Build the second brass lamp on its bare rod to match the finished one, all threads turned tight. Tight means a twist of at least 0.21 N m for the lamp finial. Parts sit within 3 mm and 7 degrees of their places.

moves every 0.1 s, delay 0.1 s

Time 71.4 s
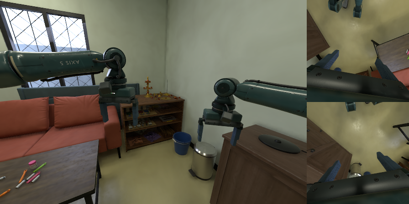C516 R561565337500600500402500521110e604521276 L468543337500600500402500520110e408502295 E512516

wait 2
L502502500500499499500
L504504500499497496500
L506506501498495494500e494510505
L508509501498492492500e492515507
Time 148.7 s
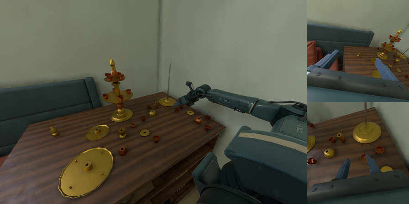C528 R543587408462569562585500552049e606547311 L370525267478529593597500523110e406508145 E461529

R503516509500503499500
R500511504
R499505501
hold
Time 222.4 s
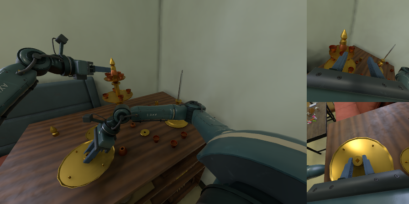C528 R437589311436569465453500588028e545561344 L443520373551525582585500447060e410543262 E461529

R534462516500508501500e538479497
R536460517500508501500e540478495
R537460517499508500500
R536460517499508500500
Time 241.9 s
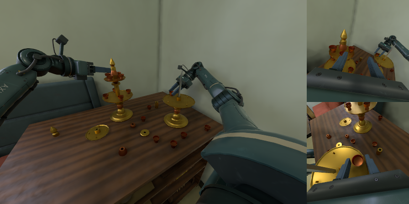C528 R528564404428568485479500598044e572546340 L443521373551525582585500447060e410543262 E461529

R504474501500503499500
R506468501500506498500
R509466502500509497500
R510466503500511496500
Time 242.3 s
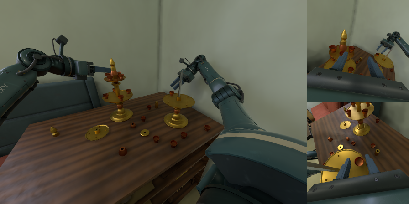C528 R530553405429569488484500599044e571541340 L443521373551525582585500447060e410543262 E461529

R510466503501512496505
R511467501501513496500
R514470499500514496500
R520480493499515495500
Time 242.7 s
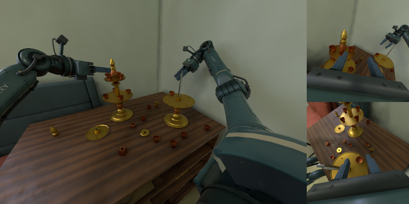C528 R534539406432573501501500600049e573535339 L443521373551525582585500447060e410543262 E461529

R525492487499515495500e533504482
R529510481499513496500e544514474
R529524476499510498500
R527532474499508498500
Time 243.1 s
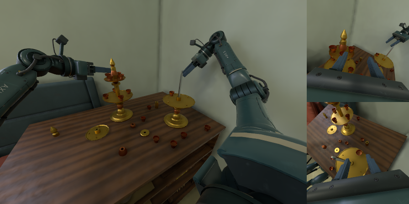C528 R544535400439578515523500597049e586537332 L443521373551524582585500447060e410543262 E461529

R527535472499507498500
R526536472499506498500
R527536473499506498500
R527536474499506498500e527497452
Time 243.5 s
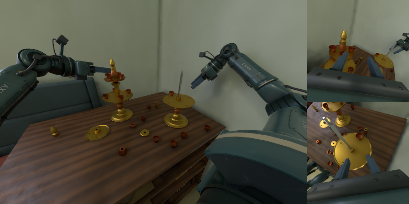C528 R556550389444580520534500594049e605540313 L443521373551525582585500447060e410543262 E461529

R527537473499507498500e522500454
R527537473499507499500
R526535474499506499500
R527535474499506498500
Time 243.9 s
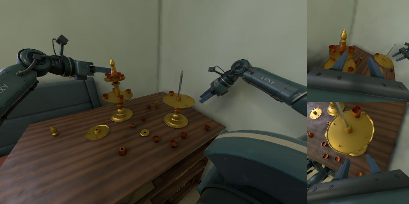C528 R567565378448582525543500590049e615539293 L443521373551525582585500447060e410543262 E461529

R526536474499507498500
R522535476499506498500e505504469
R518533481499505498500
R510530489499503499500
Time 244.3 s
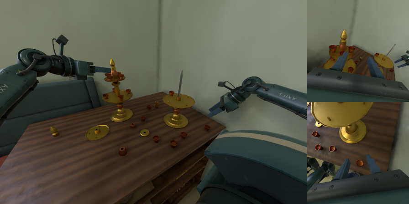C528 R578581367453583529552500586049e618539277 L443521373551525582585500447060e410543262 E461529

R502525496
R499518500499501499500
R499511501
R499505500
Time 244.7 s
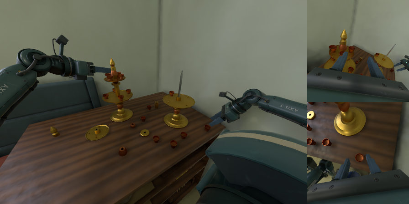C528 R580591364455584530554500584049e619540274 L443521373551525582585500447060e410543262 E461529

hold
R500500500
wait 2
R499503502
R497507503
